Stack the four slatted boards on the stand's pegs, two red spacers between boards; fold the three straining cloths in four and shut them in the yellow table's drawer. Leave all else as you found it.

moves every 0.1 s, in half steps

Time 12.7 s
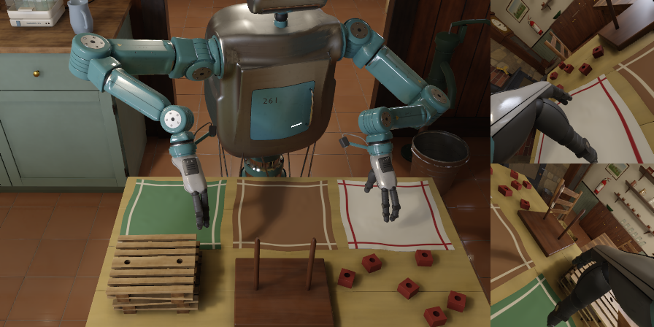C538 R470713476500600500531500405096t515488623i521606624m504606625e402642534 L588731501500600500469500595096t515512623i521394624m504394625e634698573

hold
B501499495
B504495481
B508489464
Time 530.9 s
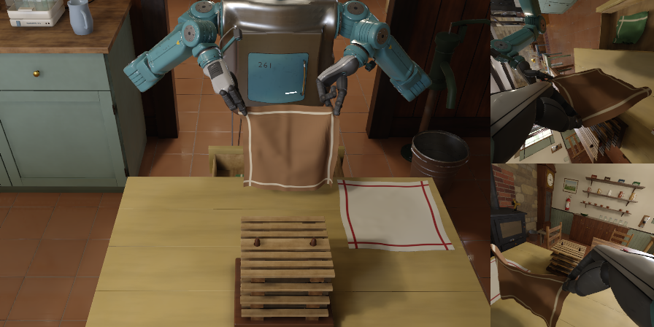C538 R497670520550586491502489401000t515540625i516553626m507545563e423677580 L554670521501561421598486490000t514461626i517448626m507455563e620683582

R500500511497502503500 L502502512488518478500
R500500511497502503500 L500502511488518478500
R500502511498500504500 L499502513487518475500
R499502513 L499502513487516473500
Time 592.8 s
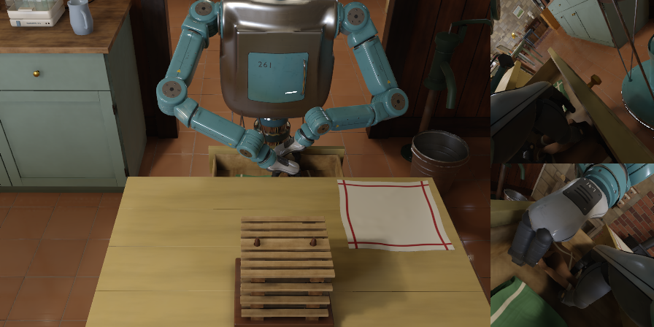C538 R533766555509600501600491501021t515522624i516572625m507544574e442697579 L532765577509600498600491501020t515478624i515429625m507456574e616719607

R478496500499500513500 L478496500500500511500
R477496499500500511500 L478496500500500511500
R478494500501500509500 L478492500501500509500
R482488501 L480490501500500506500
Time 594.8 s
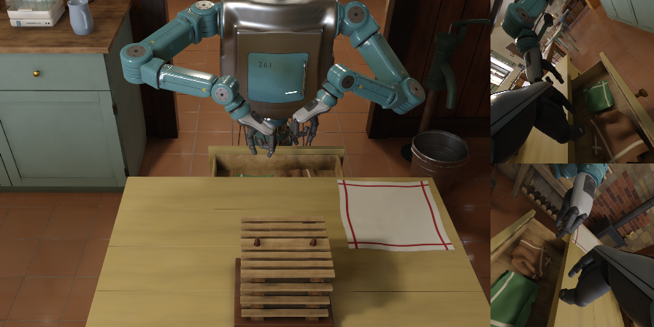C538 R511726550501600491596497472017t515524624i516569626m506543574e419671582 L542726566500599490593504537016t515475624i515431626m506457574e626708602

R493486495498510499500 L517486490500490500500
hold
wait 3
Li500499500
Lt515495500i500489501m500500502
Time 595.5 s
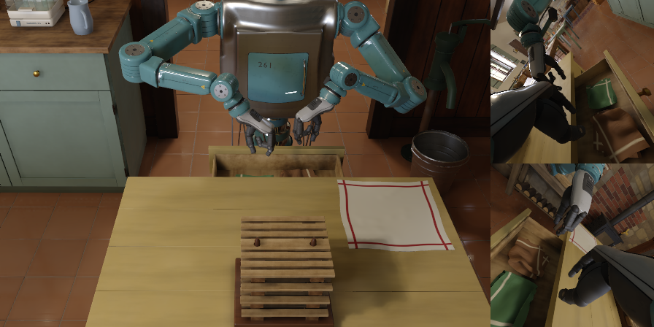C538 R510724549501599490595496468017t515524624i516569626m506543574e418670583 L544724564501599490591504541017t515475624i515431626m506457574e627707602

Lt540475492i501465497m499488532
Lt550455477i506442484m497445551
Lt536442461i509445477m498400529
Lt502441455i509462475m500403494
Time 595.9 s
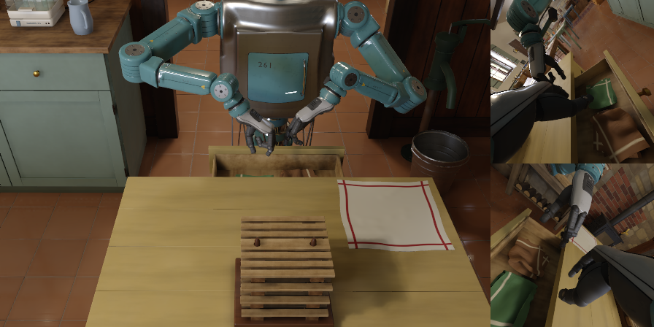C538 R510724549501599490595496468017t515524624i516569626m506543574e418671583 L544724564501599490591504541030t568435604i520375614m504405627e627707602

Lt489461469i506482484
Lt492484486i503496496m501489492
Lt497500501i498508508m500507506
Lt498515511i492538526m499547521
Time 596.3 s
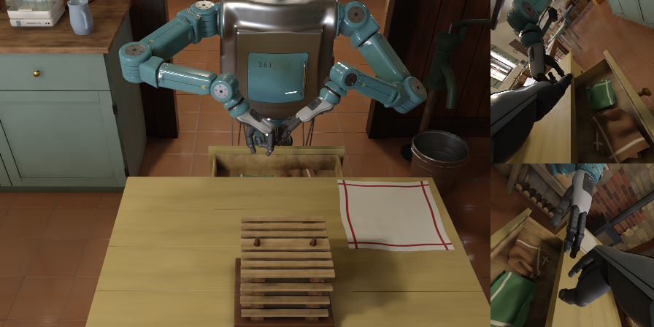C538 R510724549501599490595496468017t515524624i516569626m506543574e418671583 L544724564501599490591504541026t561399575i526361602m505354609e627707602

Lt488528514i491570527m500588500
Lt476539508i495579514m501589467
Lt468542496i499553502m502556453
hold
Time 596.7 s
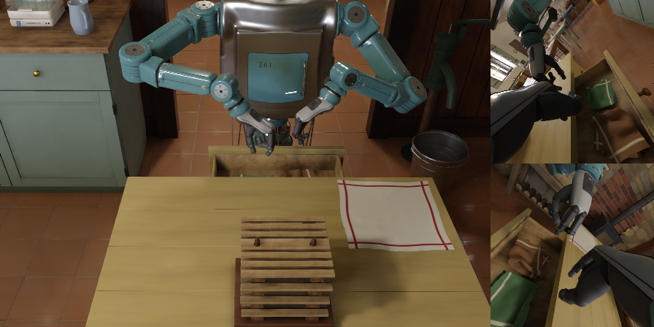C538 R510724549501599490595496468017t515524624i516569626m506543574e418671583 L544724564501599490591504541000t537437587i517442627m505453590e627707602

Lt487517494i500506499m501503489
Lt495505497m501501494
L502502501t498503499m500500495
L506508500496506498500t498502499i500504499
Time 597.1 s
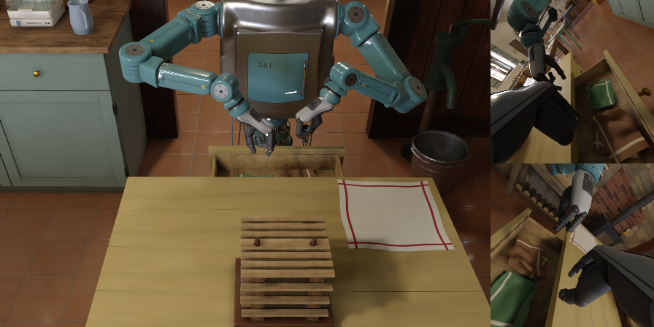C538 R510724549501599490595496468017t515524624i516569626m506543574e418671583 L544724564501599490591504541000t524453581i517448626m506456577e627707602

L512514498492514494500i500504499
L518524499487522490500t498501499
L522532498486528488500
L524536499486530488500
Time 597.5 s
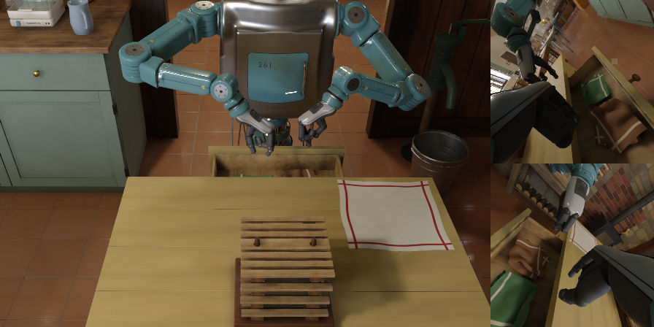C538 R510724549501599490595496468017t515524624i516569626m506543574e418671583 L548729564505598481596500527000t522455580i517452625m506456574e631706605

L522536498486528488500
L520538498487524490500
L521540496489520491500
L521540496490516492500
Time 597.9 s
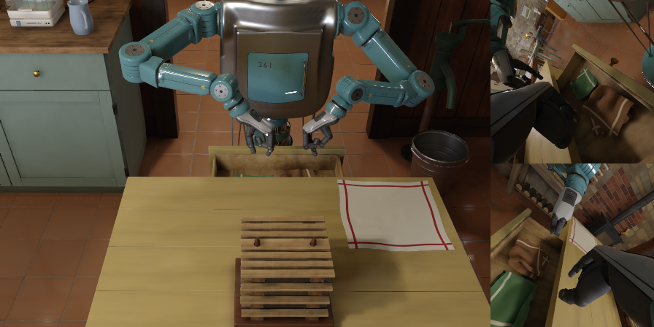C538 R510724549501599490595496468017t515524624i516569626m506543574e418671583 L553737563508595470599494508000t521455580i517452624m506456574e635705609

L519538495493512495500
L517540496497508497500
L515540495498504499500
L516542493
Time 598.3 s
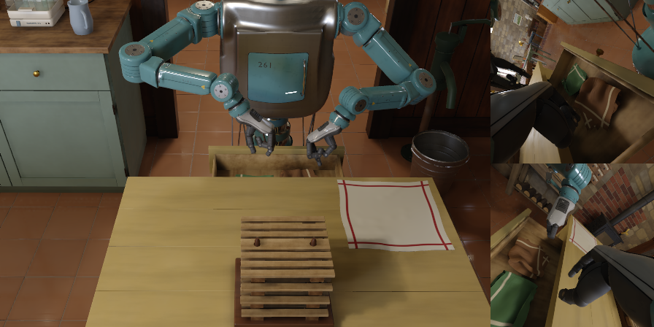C538 R510724549501599490595496468017t515524624i516569626m506543574e418671583 L557745562509594467600492502000t521455580i517452624m506456574e637705613

L516544493
L513546495
L511546494
L511544494
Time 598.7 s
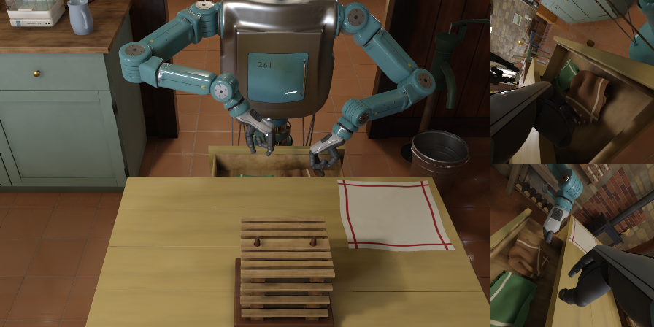C538 R510724549501599490595496468017t515524624i516569626m506543574e418671583 L560755560508594466600492502000t521455580i517452624m506456574e637707616

L509542493498500499500
L507534494
L504524495
hold
